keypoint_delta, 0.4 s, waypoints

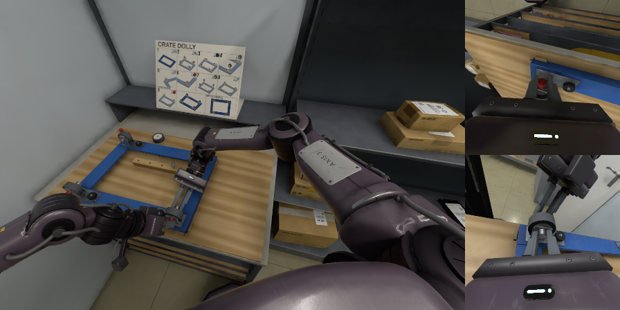R -188 560 272, -41 45 -79, -89 -40 23, 17. L -206 556 210, 34 88 33, -93 28 24, 17. Base. Camera 641, 0 74 67, 100 0 0

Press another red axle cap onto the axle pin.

R500499499485495506515509498 L500500498482505505518495495 B500500500
